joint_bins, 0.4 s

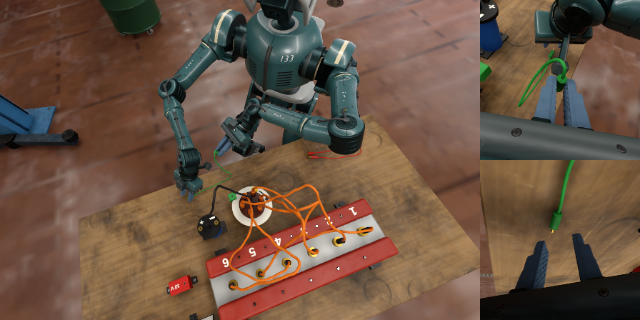R joints 74 20 -81 72 51 -75 -115, 635 -109 846, 45 -6 -89, 17 99 2, 32. L joints 104 20 -109 125 34 -69 98, 452 -40 977, 74 -37 -56, -44 -90 0, 10. Torso joints 347. Base. Camera 731 259 1711, -35 -26 -90, -48 87 -7

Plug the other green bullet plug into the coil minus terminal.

127 128 128 128 127 128 129 74 128 128 128 128 128 128 128 1 128 128 128 128
